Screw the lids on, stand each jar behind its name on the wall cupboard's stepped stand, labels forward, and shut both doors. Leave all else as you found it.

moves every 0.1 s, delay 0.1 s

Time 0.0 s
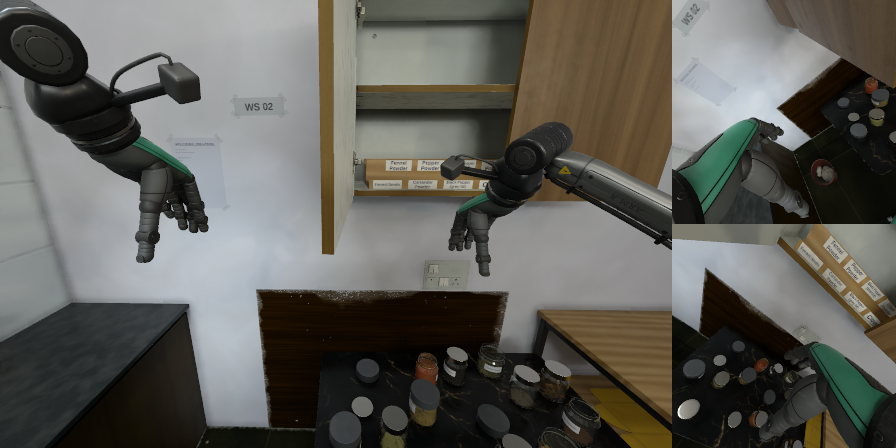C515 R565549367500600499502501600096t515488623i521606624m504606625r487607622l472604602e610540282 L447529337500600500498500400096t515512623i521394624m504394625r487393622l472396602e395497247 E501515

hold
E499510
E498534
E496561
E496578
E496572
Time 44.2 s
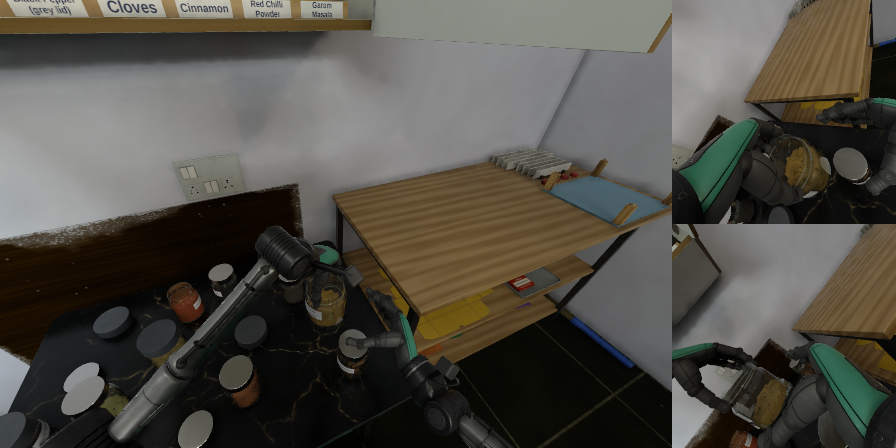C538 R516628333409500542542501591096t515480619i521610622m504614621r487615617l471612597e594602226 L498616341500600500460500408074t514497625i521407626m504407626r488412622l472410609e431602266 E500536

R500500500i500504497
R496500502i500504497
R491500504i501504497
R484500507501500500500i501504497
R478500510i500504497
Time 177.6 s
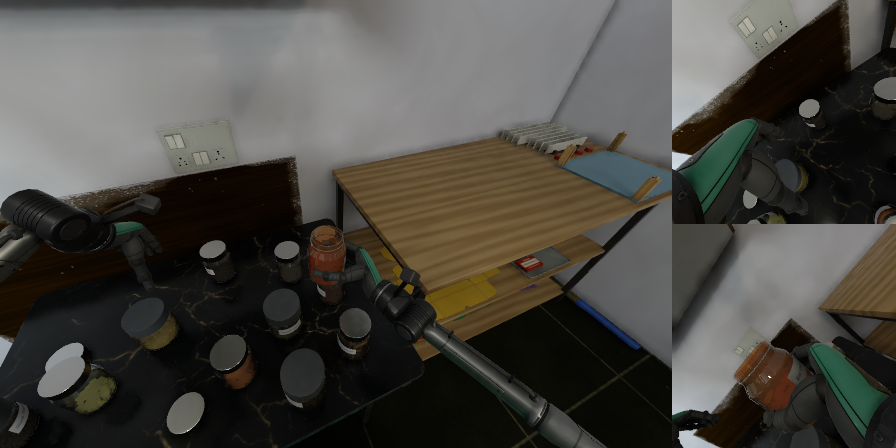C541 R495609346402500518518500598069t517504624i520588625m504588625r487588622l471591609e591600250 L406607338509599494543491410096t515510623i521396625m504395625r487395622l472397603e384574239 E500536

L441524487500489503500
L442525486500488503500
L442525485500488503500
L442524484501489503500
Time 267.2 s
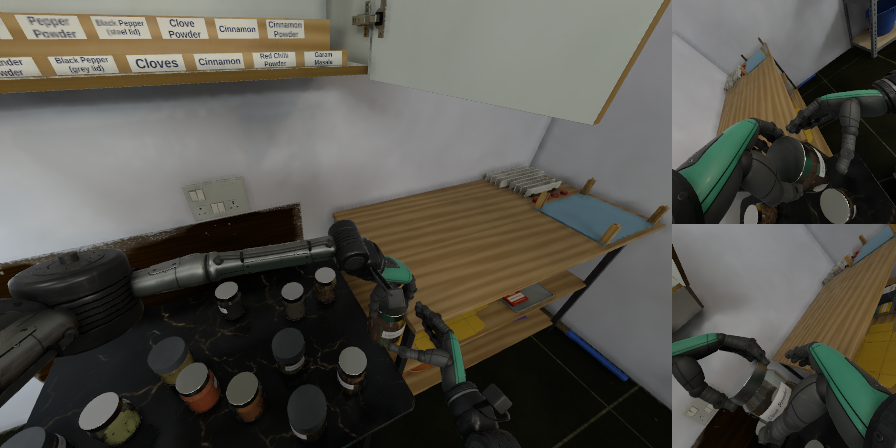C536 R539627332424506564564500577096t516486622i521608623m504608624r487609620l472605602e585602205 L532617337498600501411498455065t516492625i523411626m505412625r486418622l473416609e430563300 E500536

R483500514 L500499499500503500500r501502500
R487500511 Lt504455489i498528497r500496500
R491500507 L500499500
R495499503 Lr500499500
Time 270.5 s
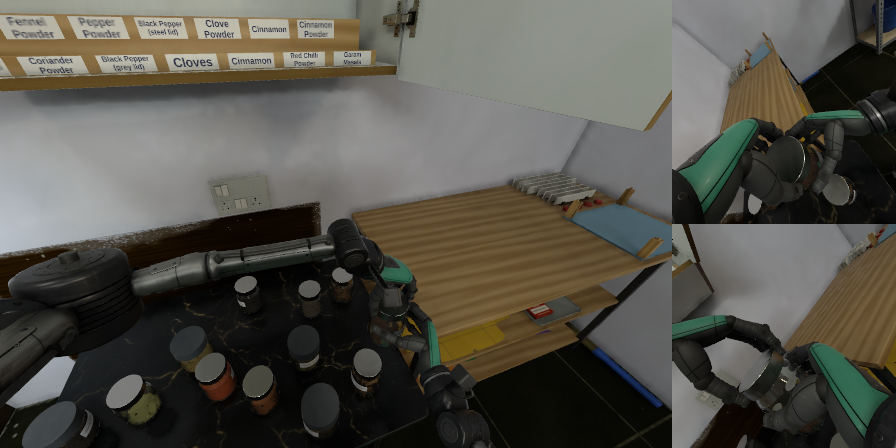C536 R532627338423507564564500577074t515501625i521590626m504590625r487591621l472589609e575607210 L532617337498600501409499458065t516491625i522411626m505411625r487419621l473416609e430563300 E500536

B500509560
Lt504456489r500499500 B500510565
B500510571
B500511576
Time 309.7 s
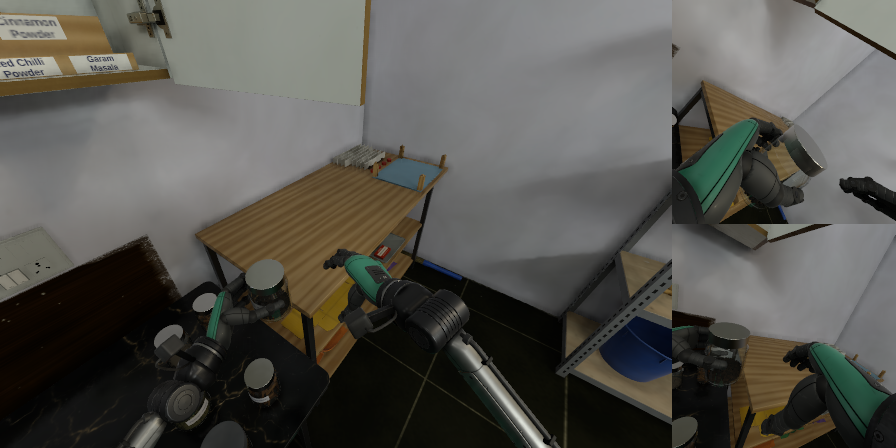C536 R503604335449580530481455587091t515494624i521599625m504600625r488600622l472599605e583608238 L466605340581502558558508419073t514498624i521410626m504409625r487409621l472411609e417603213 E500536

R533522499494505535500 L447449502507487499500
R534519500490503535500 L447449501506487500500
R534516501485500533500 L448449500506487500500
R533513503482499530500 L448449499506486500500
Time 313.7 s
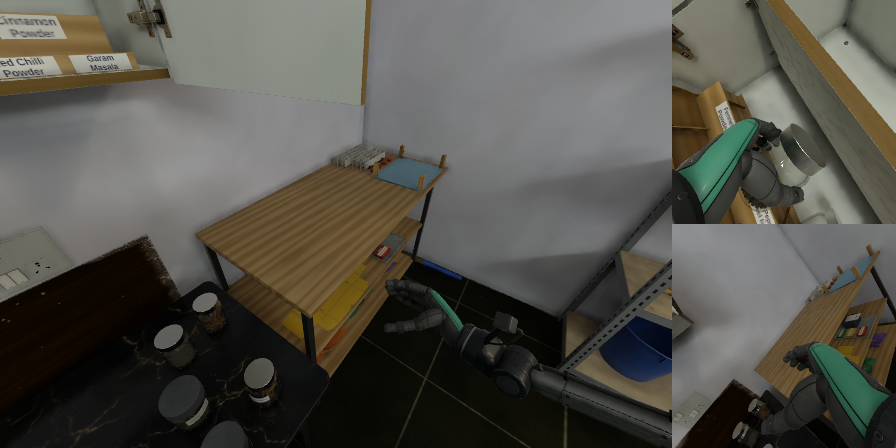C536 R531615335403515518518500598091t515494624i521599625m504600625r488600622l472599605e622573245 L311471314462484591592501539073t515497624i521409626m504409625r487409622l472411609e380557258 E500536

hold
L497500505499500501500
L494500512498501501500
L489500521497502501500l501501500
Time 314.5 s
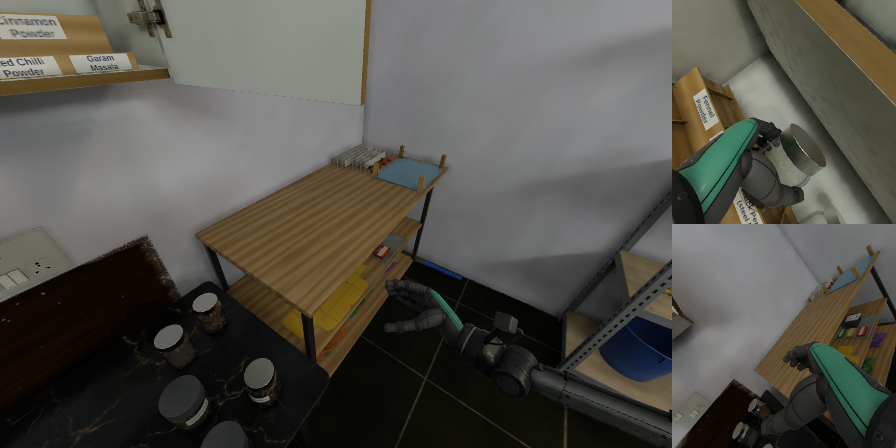C536 R531615335403515518518500598091t515494624i521599625m504600625r488600622l472599605e622573245 L305472328464488593593504536073t515497624i521409626m504409625r487409622l473412609e379551258 E500536

L485501536499500499500
L488503532496500498500
L492506526493500497500
L495509518490500497500
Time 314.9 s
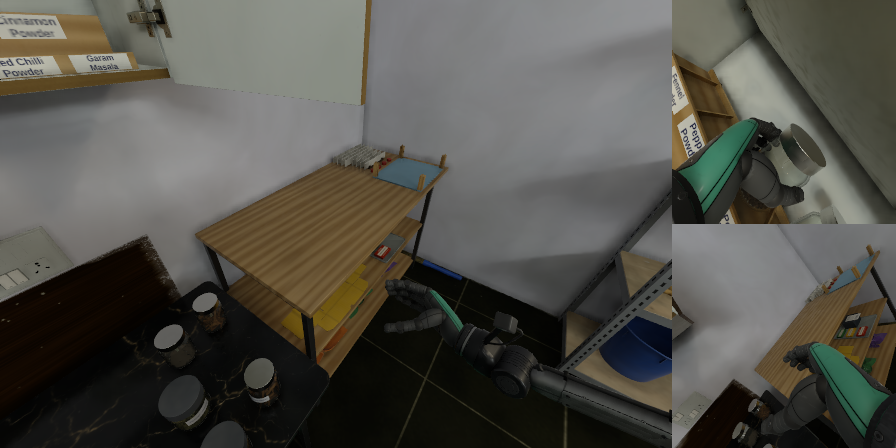C536 R531615335403515518518500598091t515494624i521599625m504600625r488600622l472599605e622573245 L299474342464492593593504536073t515497624i521409626m504409625r487409622l473412609e381542265 E500536

L497511512489500496500
L499509506490500496500
L500505503493500497500
L501502502
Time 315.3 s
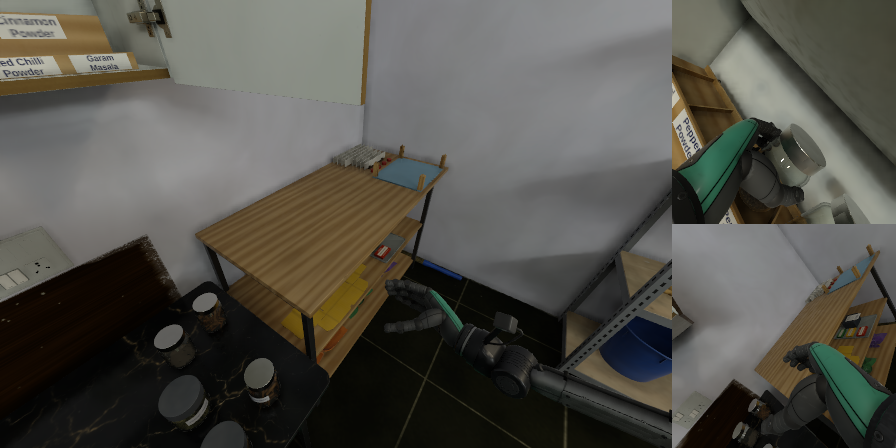C536 R531615335403515518518500598091t515494624i521599625m504600625r488600622l472599605e622573245 L297479347464507593593504535073t515497624i521409626m504409625r487409622l473412609e384536270 E500536

hold
hold
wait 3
L500499498
hold
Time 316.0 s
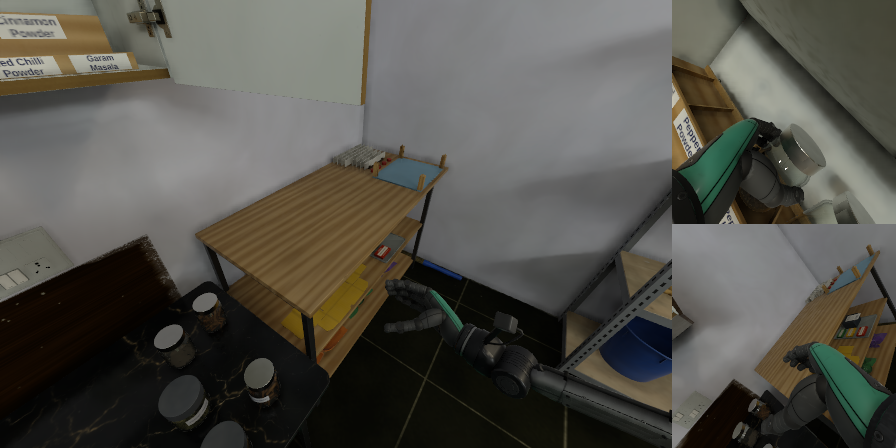C536 R531615335403515518518500598091t515494624i521599625m504600625r488600622l472599605e622573245 L297479347464509593593504535073t515497624i521409626m504409625r487409622l473412609e384536271 E500536

hold
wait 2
L501501499499500500500
L501503499
L501504500
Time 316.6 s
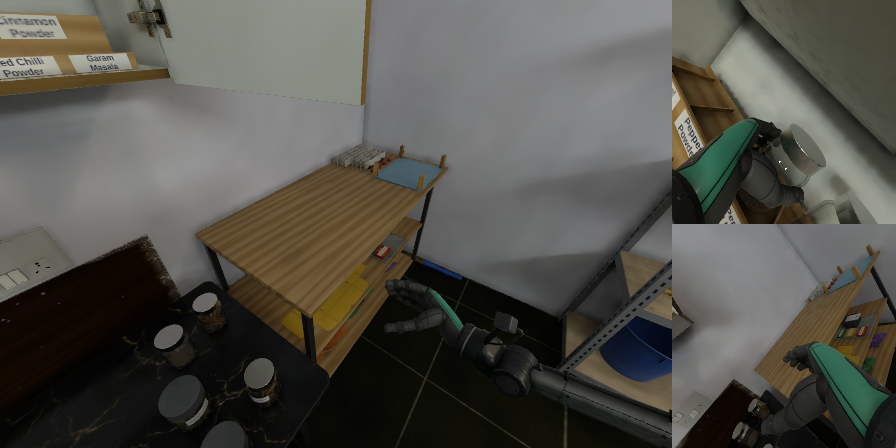C536 R531615335403515518518500598091t515494624i521599625m504600625r488600622l472599605e622573245 L297480347464509593593504535073t515497624i521409626m504409625r487409622l473412609e384536270 E500536

L500498500
Lt500454491l499500500
hold
hold
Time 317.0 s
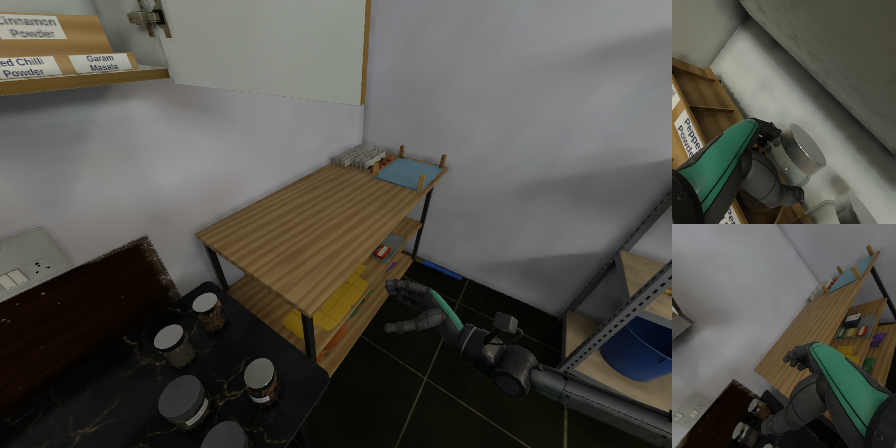C536 R531615335403515518518500598091t515494624i521599625m504600625r488600622l472599605e622573245 L297480347464510593593504535073t515497624i521409626m504409625r487409622l473412609e384536270 E500536

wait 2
L501499499t500473498i500514500m500508499r500504500
Lt500498500i500501500m500501500r500501500
L501499499t500501500i500499500m500499500r500499500l500499500
Li500498500m500498500r500498500l500498499
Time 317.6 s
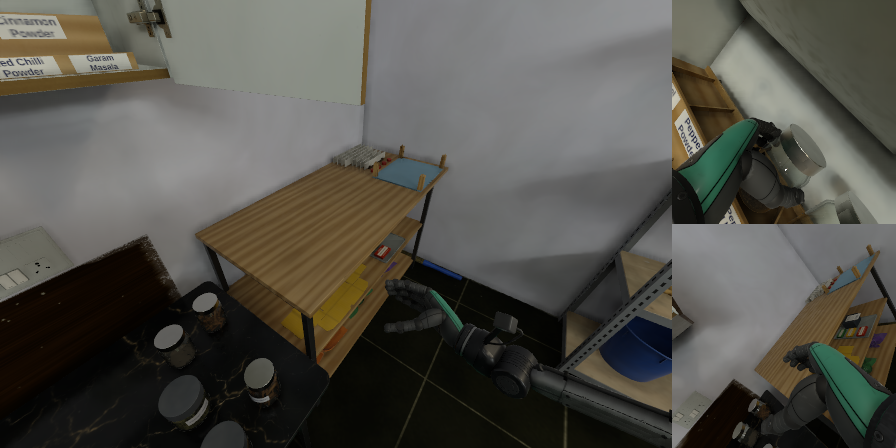C536 R531615335403515518518500598091t515494624i521599625m504600625r488600622l472599605e622573245 L297480347464509593593504535074t515499624i521409626m504409625r487409622l473412610e384536270 E500536

Lt501500500i500498500m500497500r500497500l500497499
L501499498t501501500i500497500m500497500r500497500l500497499
L502499494t501508500i500492500m500493500r500492500l500492497
L503499490t500508500i500494500l500492496
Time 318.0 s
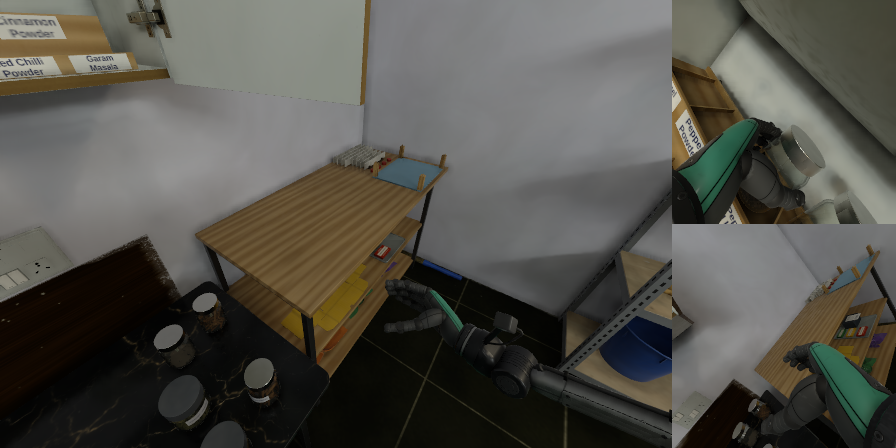C536 R531615335403515518518500598091t515494624i521599625m504600625r488600622l472599605e622573245 L297479347464509593593504535080t515501624i521406626m504406626r487406622l472409609e384536270 E500536

L506499483t500504500i500496500l500493497
L510499476i500500499
L516498468t500498500i500501500
L523498464t500499500
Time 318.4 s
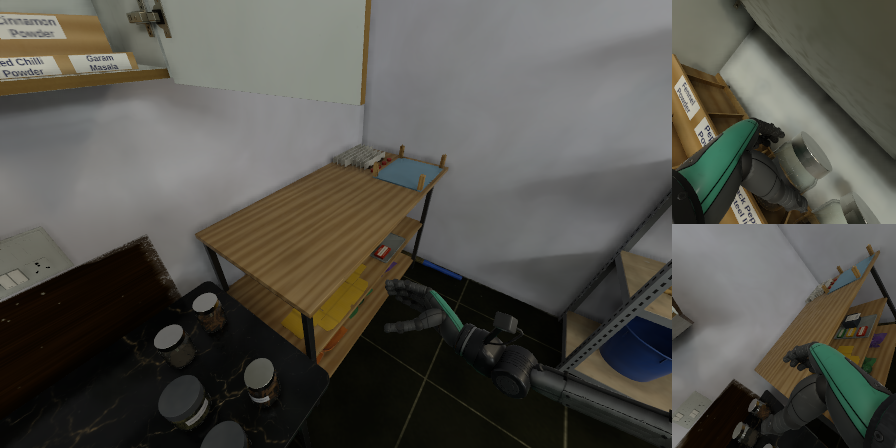C536 R531615335403515518518500598091t515494624i521599625m504600625r488600622l472599605e622573245 L301479339464509593593504536092t515508624i521400626m504400626r487399622l473401605e381540265 E500536

L532498462
L538499461
L541501460
L542505461499501500500
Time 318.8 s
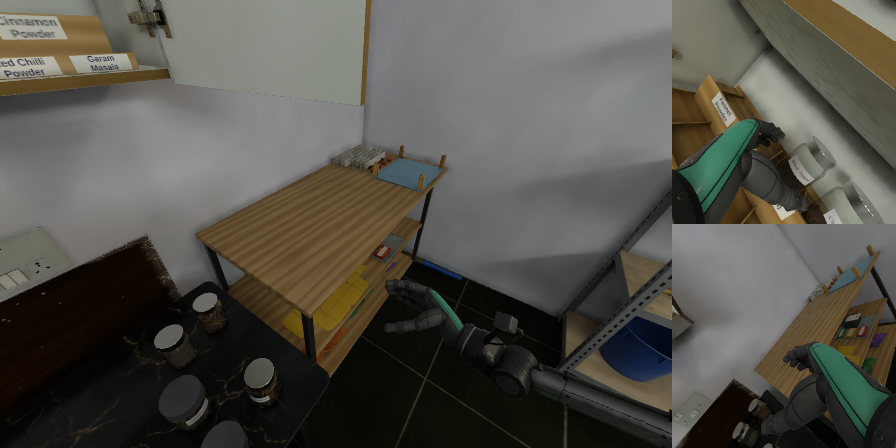C536 R531615335403515518518500598091t515494624i521599625m504600625r488600622l472599605e622573246 L314479323464509593593504536091t515507624i521400626m504400626r487399622l472400605e378550255 E500536

L544510465498501500500
L544515471496502500500
L545523482493503501500
L544531494490504501500e510526500
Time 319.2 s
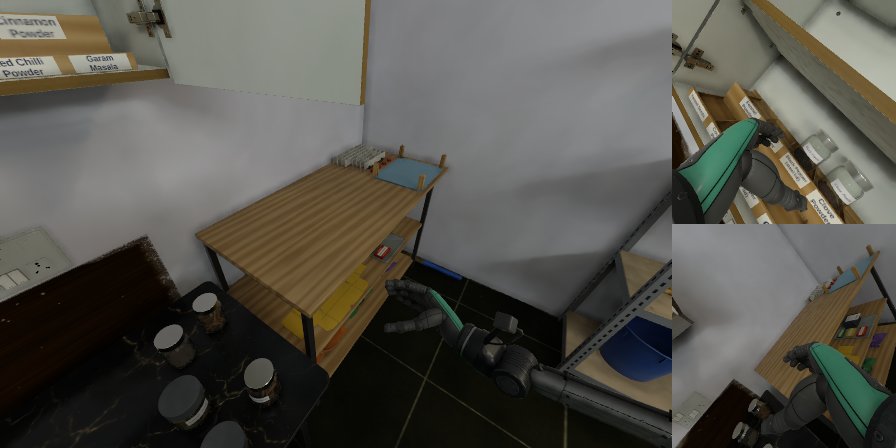C536 R531615335403515518518500598091t515494624i521599625m504600625r488600622l472599605e622573245 L332483309465512593594506534091t515507624i521400626m504400626r487399622l472400605e381562256 E500536

L543539506487506501500e511526498
L541543514485507502500e512526497
L539546519484508502500e513526496
L536548523483508502500e513524494
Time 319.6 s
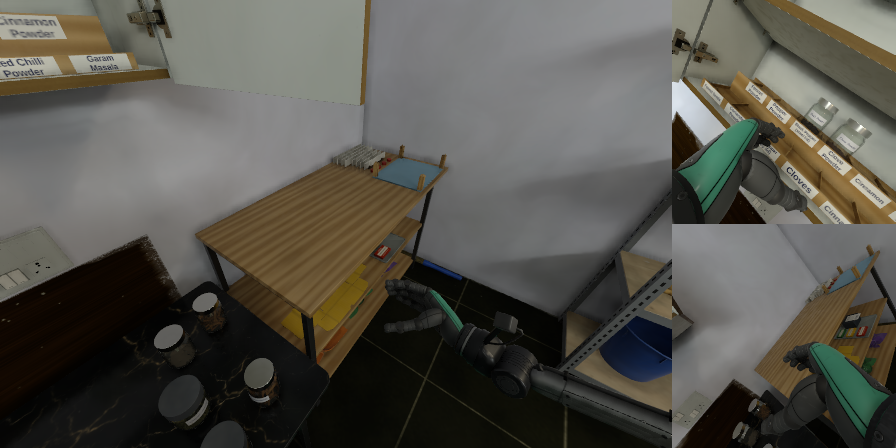C536 R531615335403515518518500598091t515494624i521599625m504600625r488600622l472599605e622573245 L348497310471525592595513527091t515507624i521400626m504400625r487399622l472400605e386573256 E500536

L533548525483508502500e512522492
L530548527483509501500e510519491
L527549530483509501500e508516490
L524549532483510501500e507513490
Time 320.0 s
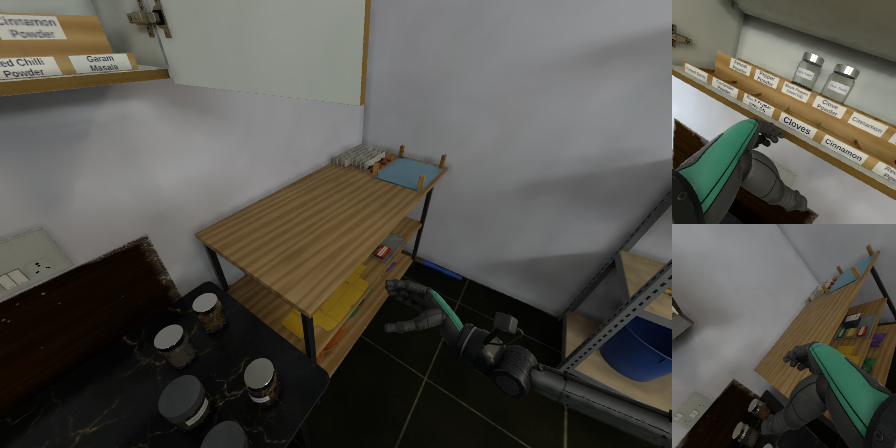C536 R531615335403515518518500598091t515494624i521599625m504600625r488600622l472599605e622573245 L363521321481548586597521510091t515507624i521400626m504400626r487399622l472400605e391582253 E500536

L520549534483510501500e505511491
L518550535483510501500e504507493
L516550536484511502500e502504495
L515550536484511502500e500501497
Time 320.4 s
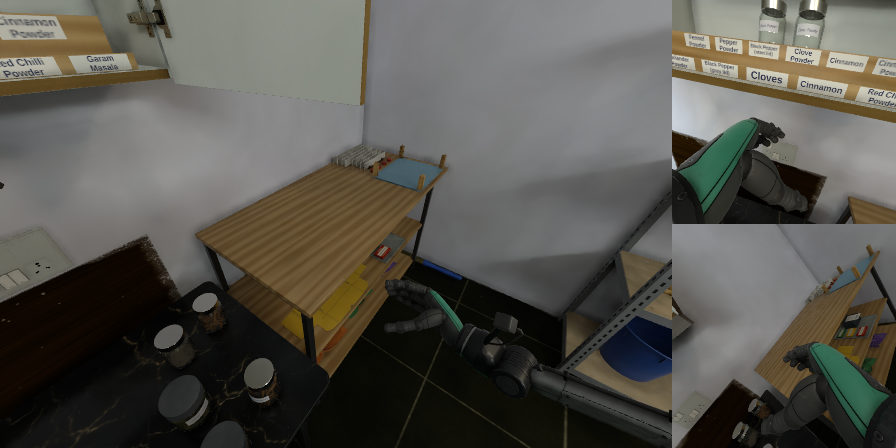C536 R531615335403515518518500598091t515494624i521599625m504600625r488600622l472599605e622573245 L372543335491567574597523491091t515507624i521400626m504400626r487399622l472400605e393587249 E500536

L514550536484511502500
L513550536484511502500
L513551536485511502500
L513552535485512502500
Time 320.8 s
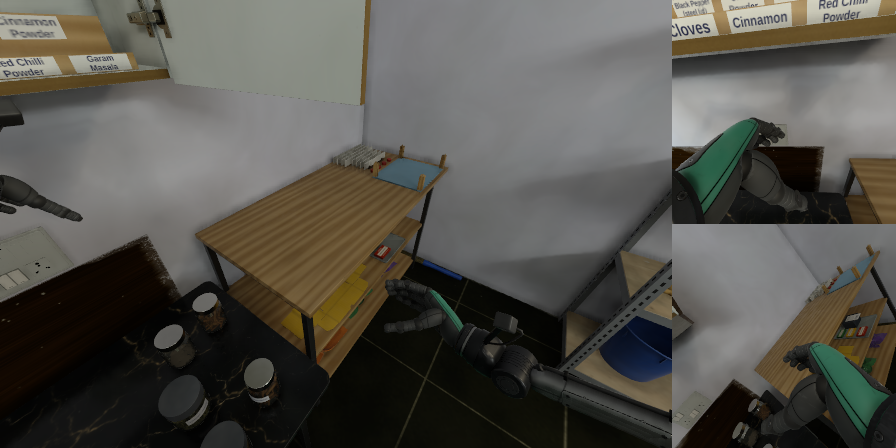C536 R531615335403515518518500598091t515494624i521599625m504600625r488600622l472599605e622573245 L379564349499582557593521470091t515507624i521400626m504400626r487399622l472400605e393587250 E500536

L513552534486512502500
L513552534486512503500
L513553534486512503500e505497519
L513554533487512503500
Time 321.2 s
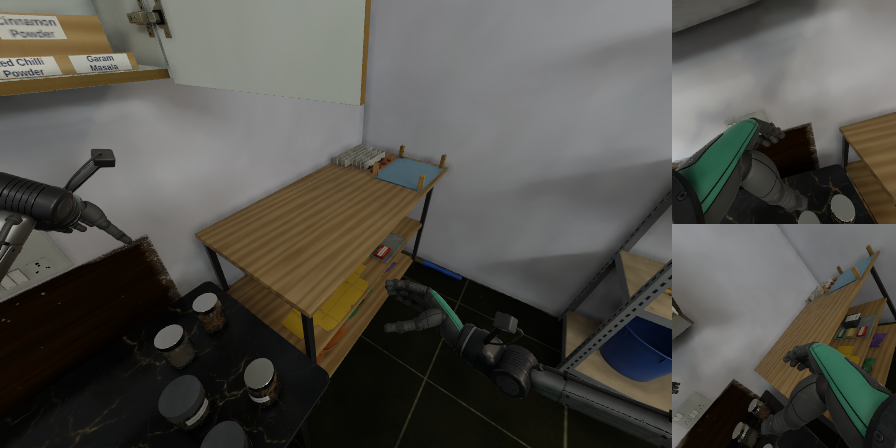C536 R531615335403515518518500598091t515494624i521599625m504600625r488600622l472599605e622573245 L385587362504592538585516451091t515507624i521400626m504400626r487399622l472400605e395586255 E500536

L514554532487512503500
L515554531487512503500
L515554530488512504500
L515554529488512504500
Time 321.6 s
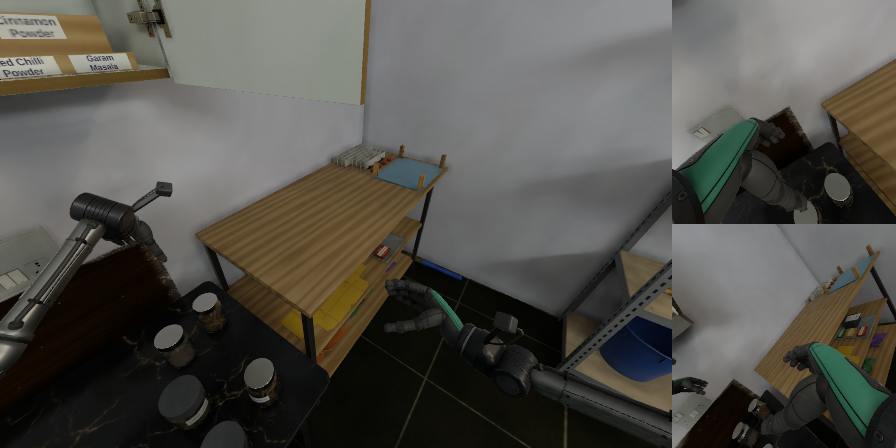C536 R531615335403515518518500598091t515494624i521599625m504600625r488600622l472599605e622573245 L391610374505598518575508434091t515507624i521400626m504400626r487399622l472400605e399586265 E500536

L515550526489511503500
L513542522492509503500
L510530516495507503500
L506518510497505502500
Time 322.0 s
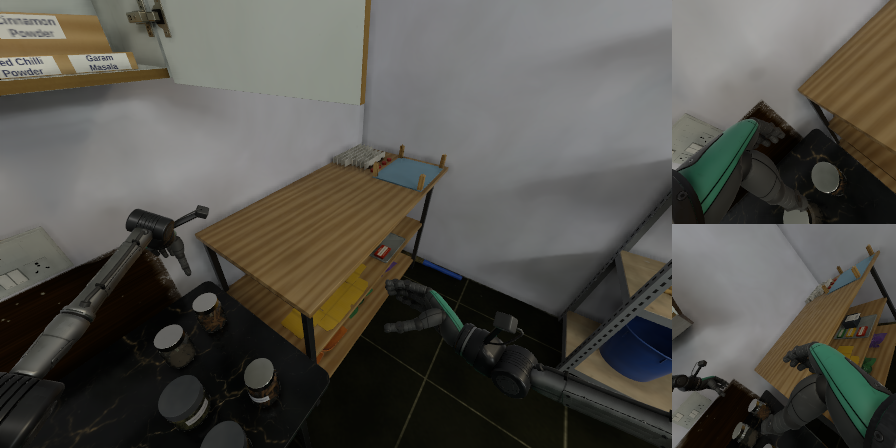C536 R531615335403515518518500598091t515494624i521599625m504600625r488600622l472599605e622573245 L397630383501600502564501423091t515507624i521400626m504400626r487399622l472400605e409585276 E500536

L503508505
hold
L500499500500500500500
L500499500
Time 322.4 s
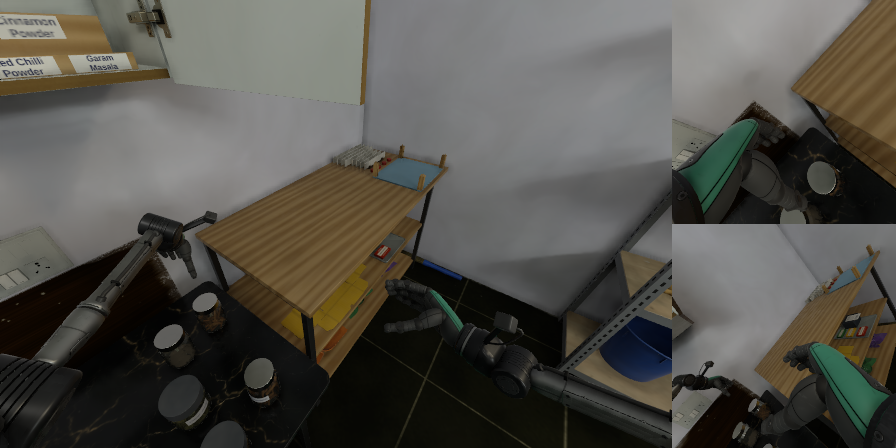C536 R531615335403515518518500598091t515494624i521599625m504600625r488600622l472599605e622573245 L398634385500600501561500421091t515507624i521400626m504400626r487399622l472400605e412584280 E500536

hold
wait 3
L499500501
hold
hold
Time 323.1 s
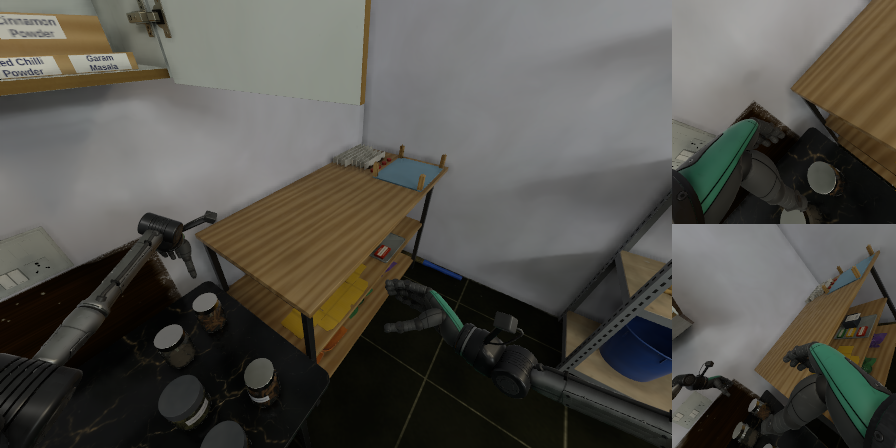C536 R531615335403515518518500598091t515494624i521599625m504600625r488600622l472599605e622573245 L398634385500600500561500421091t515507624i521400626m504400626r487399622l472400605e412584280 E500536

hold
hold
R500504500e500505499 L500504499e501505500
R500511500e499513498 L500511499e503514500
R500520500e499521498 L501520500e505524501
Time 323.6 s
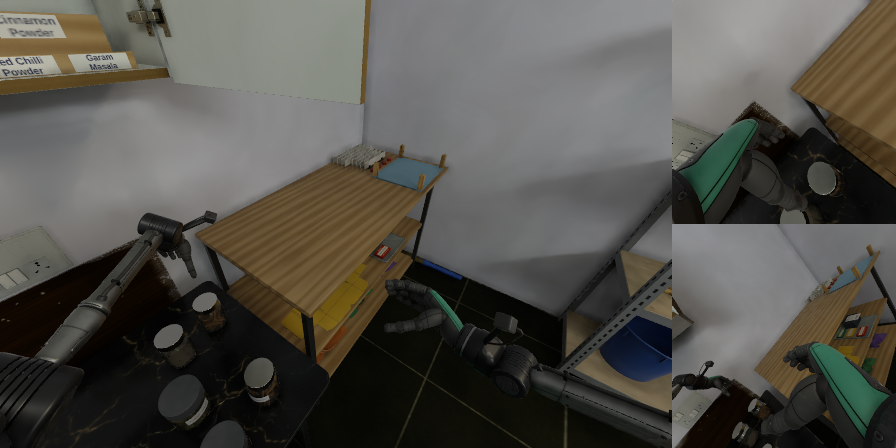C536 R531615335403515517518500598091t515494624i521599625m504600625r488600622l472599605e622572245 L397634385500600500561500421091t515507624i521400626m504400626r487399622l472400605e412584280 E500536

R500525500e499525499 L500525500e506529501
R500526500e499525500 L500527500e505529501
R500523500e500523500 L500523500e504526501
R500519500e501521500 L500519500e502524501
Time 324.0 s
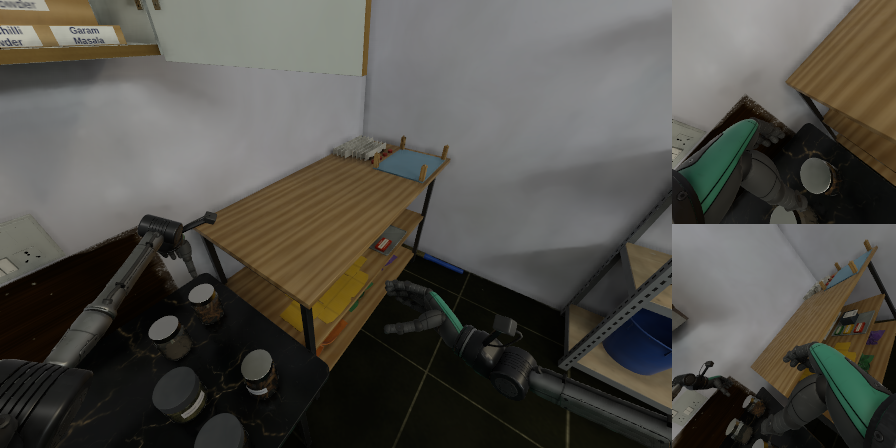C537 R531617333403515518518500598091t515494624i521599625m504600625r488600622l472599605e621573243 L398636383500600500561500421091t515507624i521400626m504400626r487399622l472400605e415585278 E500536

R500518500e501520500 L500518500500500500500e501524501
R500519500e501521500 L500519500e501525501
R500519500499500500500e501521500 L500519500e502526501
R500519500e501521500 L500520500e502526501
